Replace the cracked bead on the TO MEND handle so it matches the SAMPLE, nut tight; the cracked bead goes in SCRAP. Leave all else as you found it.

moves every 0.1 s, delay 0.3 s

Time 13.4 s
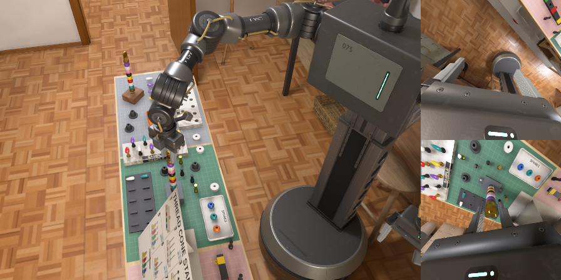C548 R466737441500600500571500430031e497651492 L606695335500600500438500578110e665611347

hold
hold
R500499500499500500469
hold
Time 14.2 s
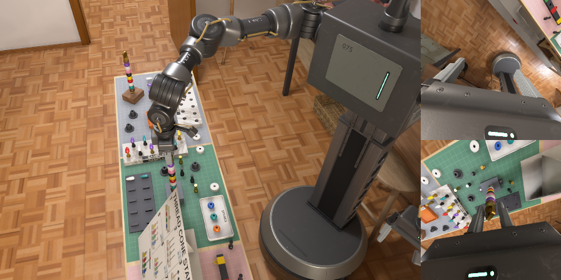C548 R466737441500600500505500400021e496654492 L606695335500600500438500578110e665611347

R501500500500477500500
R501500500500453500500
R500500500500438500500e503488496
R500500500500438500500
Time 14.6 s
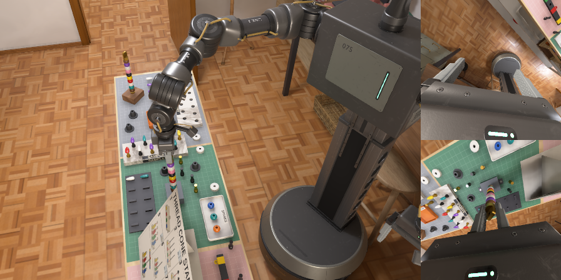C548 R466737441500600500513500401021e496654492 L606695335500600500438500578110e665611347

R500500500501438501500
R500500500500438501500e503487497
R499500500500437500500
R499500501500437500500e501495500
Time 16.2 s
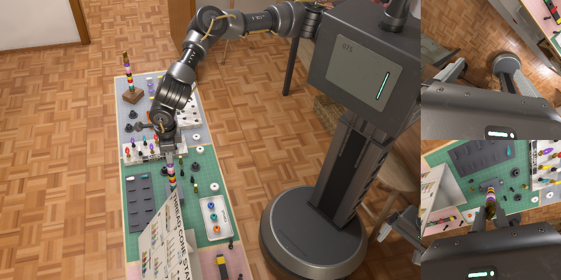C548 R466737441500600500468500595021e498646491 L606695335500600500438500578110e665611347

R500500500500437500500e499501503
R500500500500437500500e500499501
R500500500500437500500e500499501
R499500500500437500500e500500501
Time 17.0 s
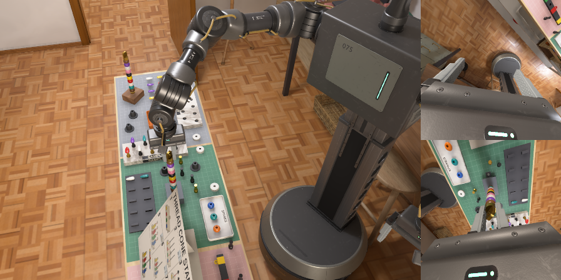C548 R466737441501600500409501459021e498647491 L606695335500600500438500578110e665611347

R500500500499459500500
R500500501500482500500e500500500
hold
R500500501500504500500
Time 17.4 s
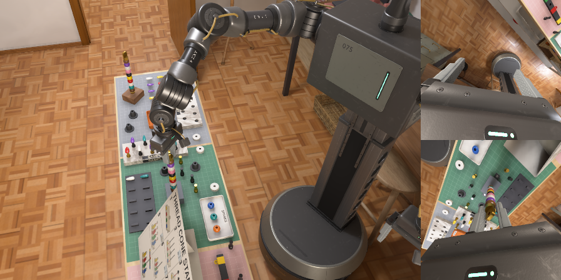C548 R466737441500600500461500408031e499643490 L606695335500600500438500578110e665611347

R499499500500523500500
R500500500500545500500
R500500500500560500500
R500500500500563500500
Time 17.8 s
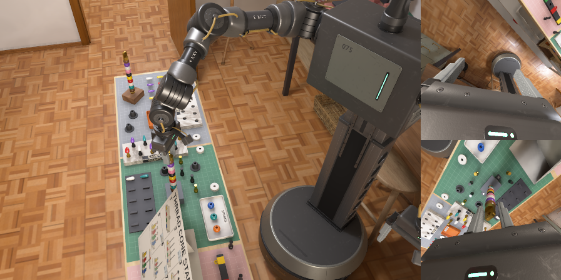C548 R466737441500600500455500411031e498644491 L606695335500600500438500578110e665611347

R500500500500563500500
R500500500500563500500
R500500501500563500500e499505500
R500499500500563500500e500500500
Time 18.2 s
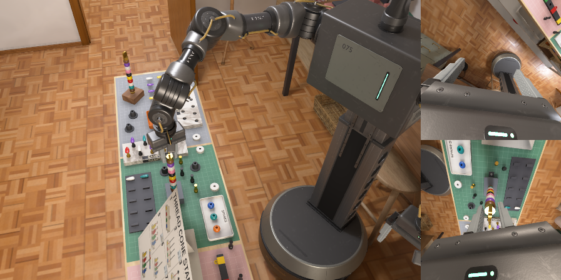C548 R466737441500600500404500471031e497649492 L606695335500600500438500578110e665611347

R501499500500563500500
R501500500500563500500e500500500
R500500501500563500500e500499500
R500500500500563500500e501497498
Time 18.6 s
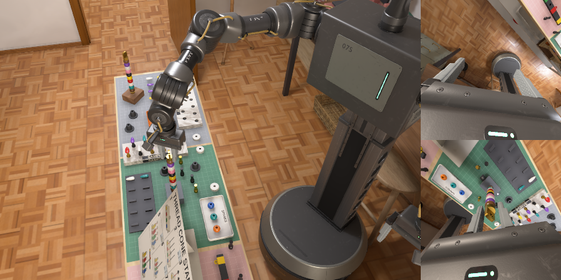C548 R466737441500600500414500551031e497651492 L606695335500600500438500578110e665611347

R500499500500563500500
R500499500500562500500e500500500
R500500501500563500500e500500500
R501500500500563500500e501498498
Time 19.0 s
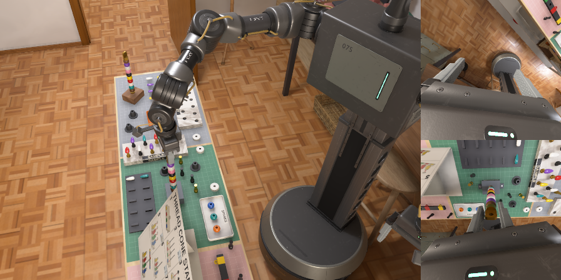C548 R466737441500600500481500598031e497651492 L606695335500600500438500578110e665611347

R501500500500563500500e500500500
R500499500500563500500e501498498
R500499501500563500500e500500500
R500500501500563500500e500500500
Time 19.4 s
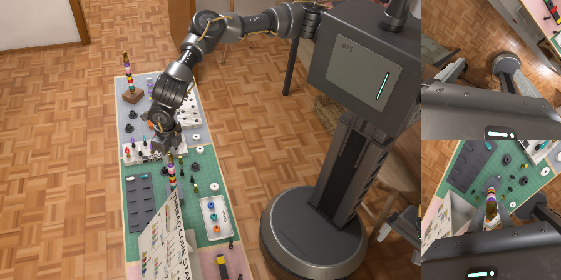C548 R466737441500600500560500580031e497651492 L606695335500600500438500578110e665611347

R500500500500563500500e500500500
R500500500500562500500e501498498
R500499500500563500500
R500499500500563500500e500499501
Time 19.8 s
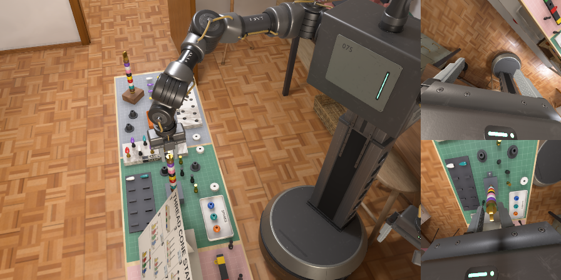C548 R466737441500600500600500510031e497650492 L606695335500600500438500578110e665611347

R500500501500564500500e500498501
R501500500500563500500
R500500500500563500500e498506503
R500500501500559500500
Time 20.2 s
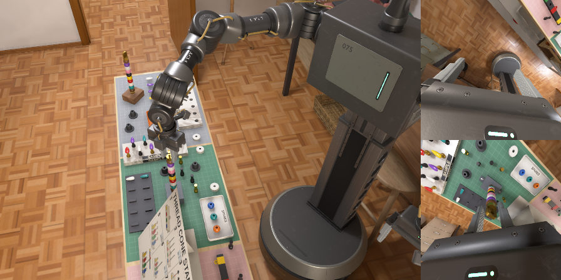C548 R466737441500600500574500432031e497650492 L606695335500600500438500578110e665611347

R500500501500539500500
R500500500500518500500
hold
R500500500500500500469
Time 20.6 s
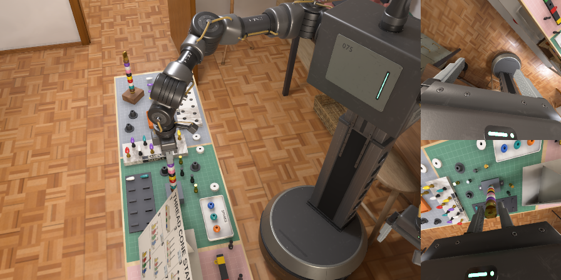C548 R466737442500600500509500400031e496653492 L606695335500600500438500578110e665611347

hold
hold
hold
hold
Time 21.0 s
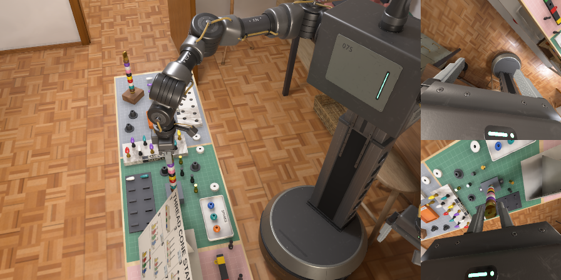C548 R466737442500600500506500400026e496653492 L606695335500600500438500578110e665611347

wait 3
R500499500500477500500
R500499500500454500500
R501499500500438500500
R501499500500437500500e502487500
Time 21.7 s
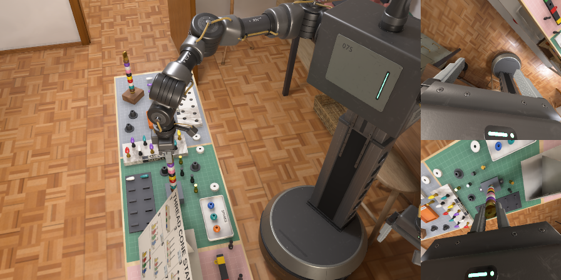C548 R466737442500600500507500400022e496653492 L606695335500600500438500578110e665611347

R500499500500437500500
R500499500500437500500
R500499501500437500500
R500499501500437500500e501495499
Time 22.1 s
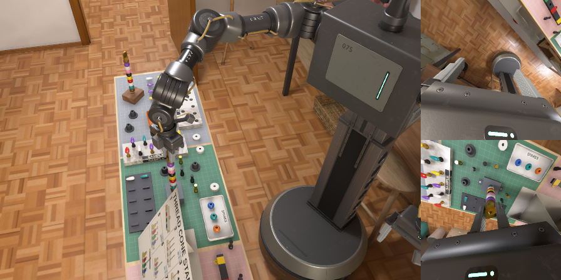C548 R466737441500600500582500442022e497649492 L606695335500600500438500578110e665611347

R500499501500437500500e500499500
R500499500500437501500
R500499500500437501500e501499498
R500499500500437501500e500502499
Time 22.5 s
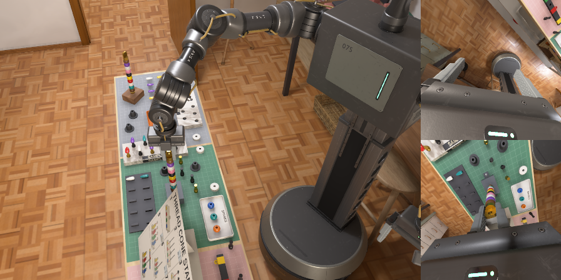C548 R466737441501600500597500523022e497646492 L606695335500600500438500578110e665611347

R499499500500438501500
R499500500500438501500e500499500
R500500500500437501500e500499500
R500500500500437500500e499503502
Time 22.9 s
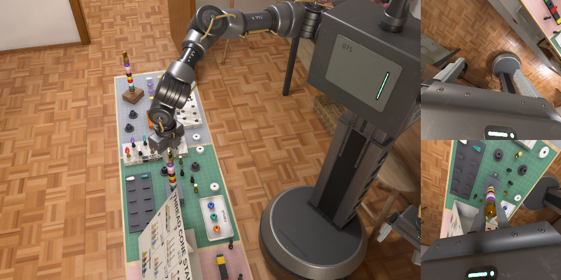C548 R466737441501600500557500582022e498646491 L606695335500600500438500578110e665611347

R500499500500436500500
R500499500500436500500e500499501
R500500500500437500500e500499501
R500500501500438500500e499502502
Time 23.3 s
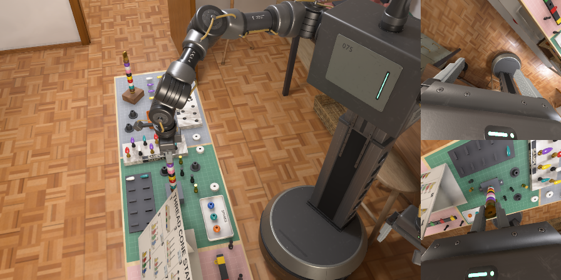C548 R466737441500600500479500598022e498646491 L606695335500600500438500578110e665611347

R500500501500437500500e499502502
R500500501500437500500
R500499500500437500500e500499501
R500499500500437500500e500500500
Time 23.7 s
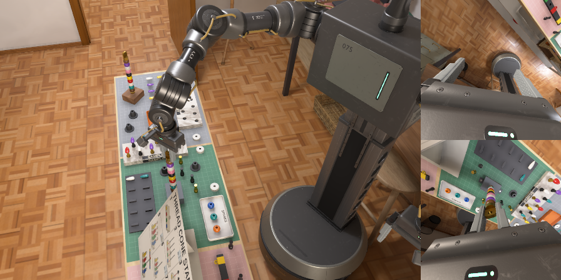C548 R466737441500600500408500540022e498646491 L606695335500600500438500578110e665611347

R500499500500437500500e500501500
R499500500500437500500
R500500500500437501500
R500499500500441501510
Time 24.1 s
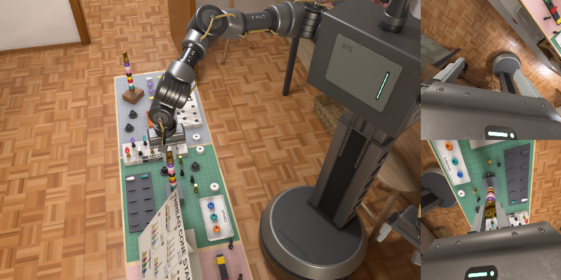C548 R466736441501600500409500458022e498646491 L605695335500600500438500578110e665611347

R500499500500461501500
R499500500500482500500
hold
R500500501500504500500
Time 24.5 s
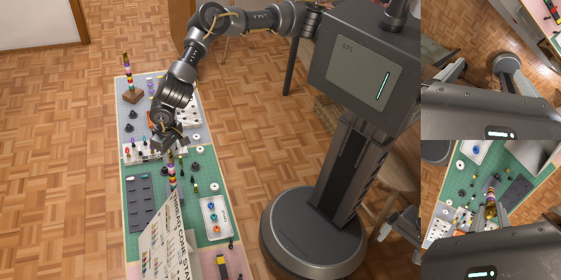C548 R466736441500600500457500410031e499643490 L606695335500600500438500578110e665611347

R500499501500524500500
R500499500500545500500
R500500500500559500500
R500501500500563500500
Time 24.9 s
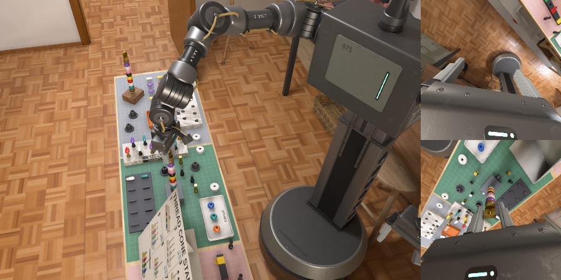C548 R466736441500600500461500408032e499642490 L606695335500600500438500578110e665611347

R500501500500563500500
R500500500500564500500
R500499500500563500500
R501500501500562500500e499505500
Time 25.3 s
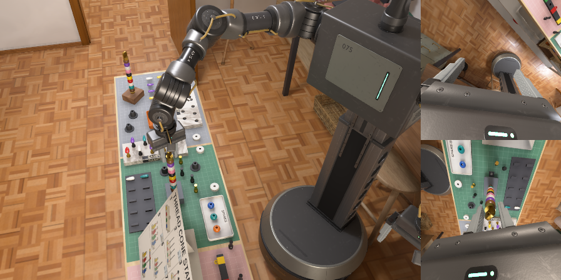C548 R466737441500600500404500470032e497648492 L606695335500600500438500578110e665611347

R500500500500562500500e500500500
R500500500500563500500e501497498
R500499500500563500500e501497498
R501499500500563500500e500499500
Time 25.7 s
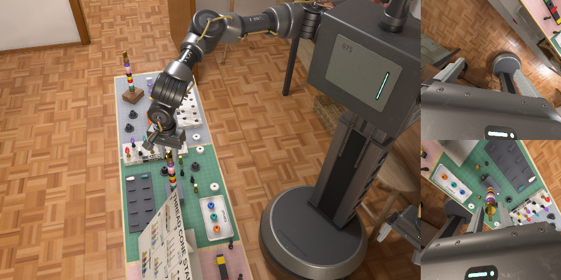C548 R466736442500600500409500542032e496651492 L606695335500600500438500578110e665611347

R501500500500563500500e500502499
R500500501500563500500e500500500
R500500501500563500500e500499500
R500500500500563500500e500499500
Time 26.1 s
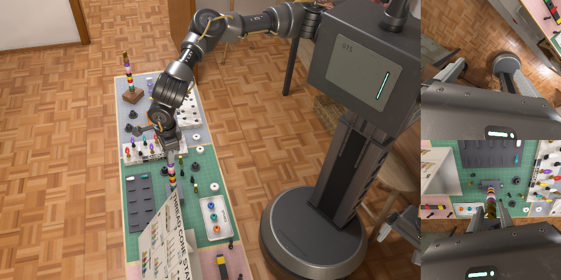C548 R466736441500600500470500595032e497650492 L606695335500600500438500578110e665611347

R500500500500564500500e500502499
R500500500500563500500e500501500
R500500500500563500500e500501500
R500500500500563500500e500500500
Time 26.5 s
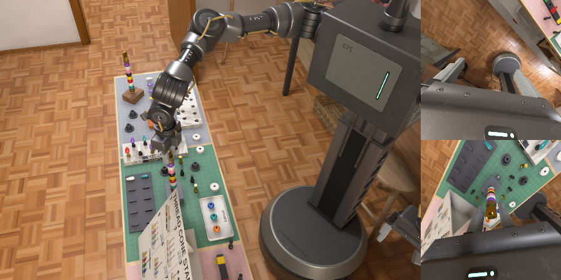C548 R466736442500600500560500580032e497650492 L606695335500600500438500578110e665611347

R500500500500563500500e501498498
R500500500500563500500
R500499500500563500500e500501500
R500500501500564500500e500500500
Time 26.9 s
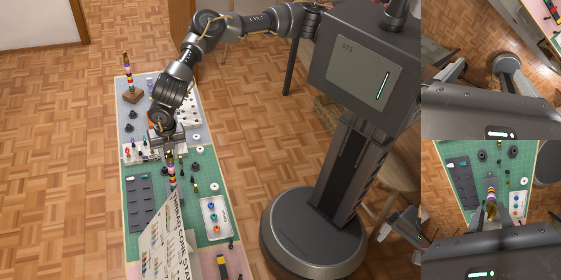C548 R466737441500600500600500510032e497650492 L606695335500600500438500578110e665611347

R501500501500563500500e500497501
R501500500500563500500e500500500
R500499500500563500500
R500500500500560500500
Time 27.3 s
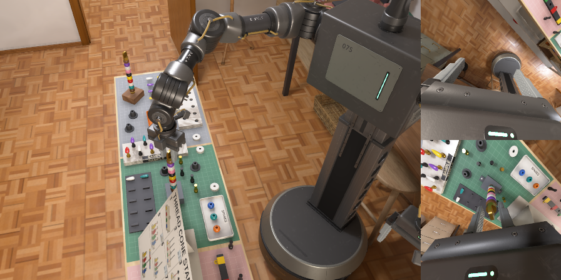C548 R466737442500600500574500433032e497650492 L606695335500600500438500578110e665611347

R500500500500540500500
R500500500500518500500
hold
R501500501500500500468
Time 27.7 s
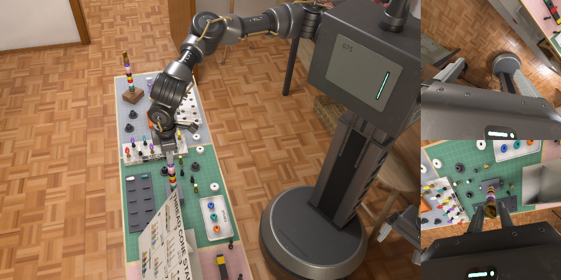C548 R466736441500600500509500400032e496653492 L606695335500600500438500578110e665611347

hold
R500500500
hold
hold
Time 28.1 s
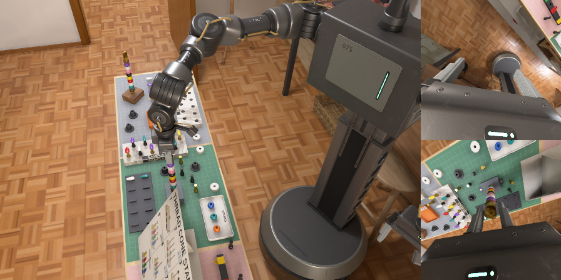C548 R466736442500600500505500400024e496653492 L606695335500600500438500578110e665611347

hold
R500500500499477500500
R500500500499453500500e501490500
R500500500500438500500
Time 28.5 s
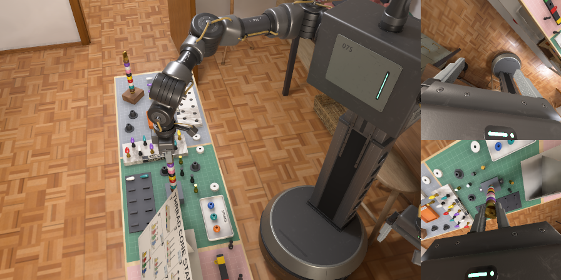C548 R466736441500600501506501400021e496653492 L606695335500600500438500578110e665611347

R500500500500437500500
R500500500500438500500
R499500500500437500500
R500500500500437500500
